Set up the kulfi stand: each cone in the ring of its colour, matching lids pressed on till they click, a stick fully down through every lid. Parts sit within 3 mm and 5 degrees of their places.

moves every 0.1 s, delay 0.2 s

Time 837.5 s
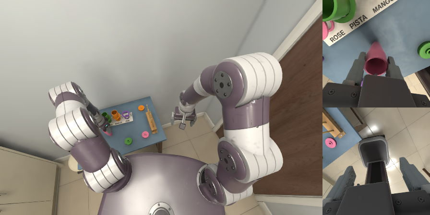C556 R530659327500600499600500491094e541542292 L406708338501600499590499456044e421586317

L500490499500500500494
L500480500
L497467502
L493457506
L487455512500500500500
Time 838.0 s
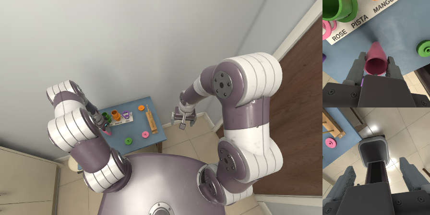C556 R530659327500600499600500491094e541542292 L405702338500600499590499456044e422579315

L480458518
L472465524
L467473529
L465484531
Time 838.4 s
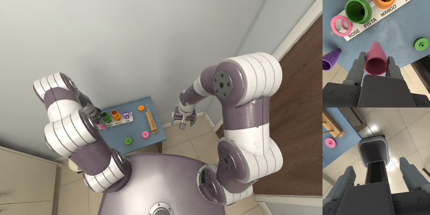C556 R530659327500600499600500491094e540542292 L398684345500600500590500456044e421571312

L466494530
L472509524
L481521516
L491524508
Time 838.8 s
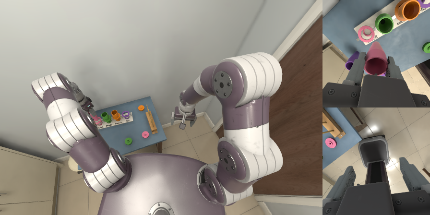C556 R530659327500600499600500491094e541542292 L383679358501600499590499456044e415579317

L497519502
L500510499
hold
hold
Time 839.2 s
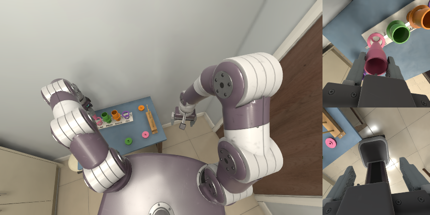C556 R530659327500600499600500491094e541542291 L379688361501600499590499456044e413587320

hold
L502510499
L502522500
L501532500
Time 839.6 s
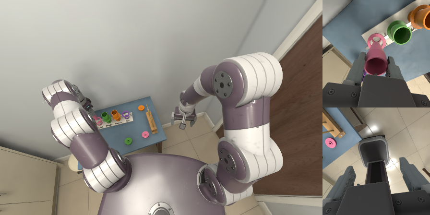C556 R530659327500600499600500491094e541542292 L379689362500600500590500456044e412589320

L500534499500500501500
L501527498
L501516499500500501514
L501506499
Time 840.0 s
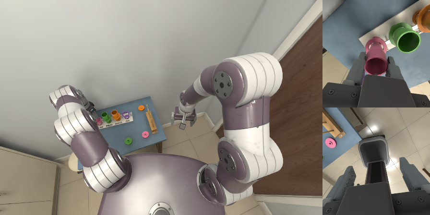C556 R530659327500600499600500491094e541542291 L379703361501600499590499456044e411599322

hold
hold
hold
hold
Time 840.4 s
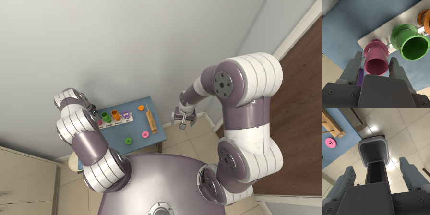C556 R530659327500600499600500491094e541542292 L379706362500600499590500456058e411601322

hold
L501488499501500499500
L500476498
L495467493
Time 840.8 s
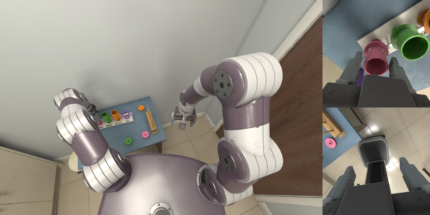C556 R530659327500600499600500491094e541542291 L379706362500600499590499456058e411600322

L489465485500500500507
L477475474
L466488464500500500503
L463500460
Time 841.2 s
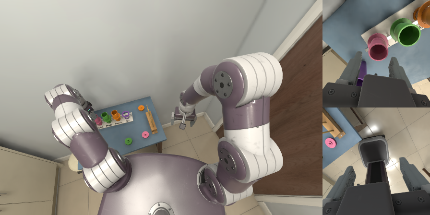C556 R530659327500600499600500491094e541542291 L375692358500600500590500456065e409589317

L466506462
L476510472
L486511484
L495507493
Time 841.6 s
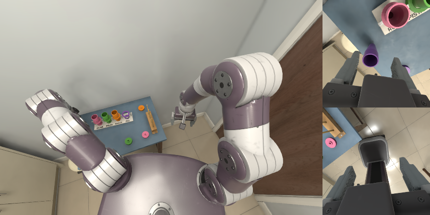C556 R530659327500600499600500491094e541542292 L361693342501600500590499456068e401591309

hold
hold
hold
L501506499
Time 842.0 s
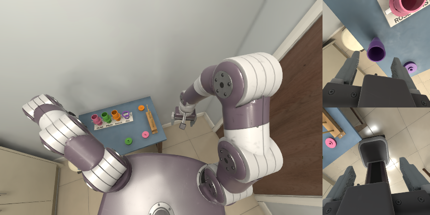C556 R530659327500600499600500491094e541542292 L358696339501600500590499456068e399593308

L501514499
L501521499499500500500
L501523499
L501518499
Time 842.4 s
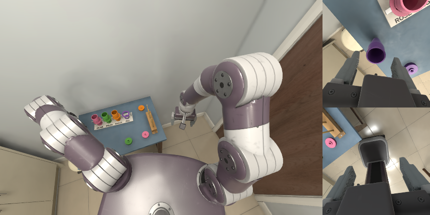C556 R530659327500600499600500491094e541542292 L358700340501600500590499456068e398597309

L501510499
L501503499
L501500499
hold
